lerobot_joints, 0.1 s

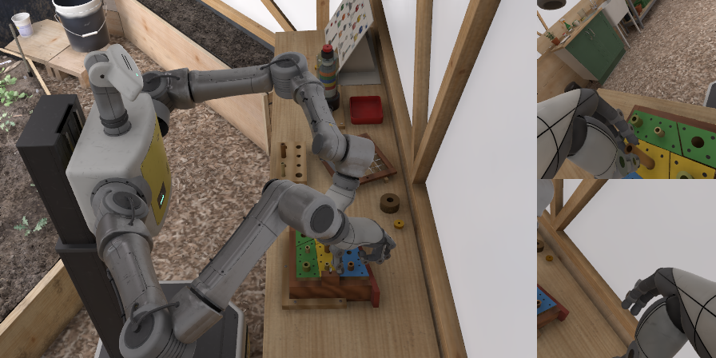R joints 65 85 -32 111 93 -80 24, 612 -384 342, 0 0 -100, 94 34 0, 66, tips 12 10 134, 25 92 135, 7 92 135, -11 43 71. L joints 94 24 -73 85 122 -67 -51, 561 -145 146, 3 2 -100, 57 82 3, 7, tips 16 -37 134, 26 -63 135, 6 -58 135, -11 -47 60. Torso joints 646. Base. Camera 517 -1117 1268, -7 73 -69, 100 3 -7
{"right_j1.pos": 65.0, "right_j2.pos": 85.3, "right_j3.pos": -31.6, "right_j4.pos": 110.9, "right_j5.pos": 92.6, "right_j6.pos": -80.3, "right_j7.pos": 24.4, "right_grip.pos": 63, "right_thumb_x.pos": 12.0, "right_thumb_y.pos": 10.1, "right_thumb_z.pos": 133.8, "right_index_x.pos": 25.2, "right_index_y.pos": 91.8, "right_index_z.pos": 135.4, "right_middle_x.pos": 6.7, "right_middle_y.pos": 91.8, "right_middle_z.pos": 135.0, "right_ring_x.pos": -10.9, "right_ring_y.pos": 43.5, "right_ring_z.pos": 71.1, "left_j1.pos": 93.9, "left_j2.pos": 24.5, "left_j3.pos": -72.9, "left_j4.pos": 84.5, "left_j5.pos": 122.0, "left_j6.pos": -66.9, "left_j7.pos": -51.4, "left_grip.pos": 7, "left_thumb_x.pos": 16.4, "left_thumb_y.pos": -37.2, "left_thumb_z.pos": 134.0, "left_index_x.pos": 25.9, "left_index_y.pos": -62.7, "left_index_z.pos": 135.2, "left_middle_x.pos": 6.4, "left_middle_y.pos": -58.2, "left_middle_z.pos": 135.1, "left_ring_x.pos": -10.7, "left_ring_y.pos": -46.9, "left_ring_z.pos": 60.2, "t1.pos": 646.5, "forward.pos": 0.0, "left.pos": 0.0, "turn_left.pos": 0.0}

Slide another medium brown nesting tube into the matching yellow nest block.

{"right_j1.pos": 64.9, "right_j2.pos": 85.4, "right_j3.pos": -31.5, "right_j4.pos": 110.9, "right_j5.pos": 92.7, "right_j6.pos": -80.2, "right_j7.pos": 24.3, "right_grip.pos": 63, "right_thumb_x.pos": 11.5, "right_thumb_y.pos": 9.8, "right_thumb_z.pos": 133.8, "right_index_x.pos": 25.2, "right_index_y.pos": 91.8, "right_index_z.pos": 135.4, "right_middle_x.pos": 6.7, "right_middle_y.pos": 92.0, "right_middle_z.pos": 135.0, "right_ring_x.pos": -10.9, "right_ring_y.pos": 43.6, "right_ring_z.pos": 70.8, "left_j1.pos": 91.5, "left_j2.pos": 25.0, "left_j3.pos": -72.8, "left_j4.pos": 83.9, "left_j5.pos": 123.7, "left_j6.pos": -65.3, "left_j7.pos": -54.8, "left_grip.pos": 0, "left_thumb_x.pos": 14.4, "left_thumb_y.pos": -42.1, "left_thumb_z.pos": 133.0, "left_index_x.pos": 24.7, "left_index_y.pos": -57.4, "left_index_z.pos": 134.1, "left_middle_x.pos": 6.4, "left_middle_y.pos": -56.8, "left_middle_z.pos": 134.3, "left_ring_x.pos": -10.7, "left_ring_y.pos": -45.9, "left_ring_z.pos": 62.2, "t1.pos": 646.5, "forward.pos": -0.1, "left.pos": 0.2, "turn_left.pos": 0.0}
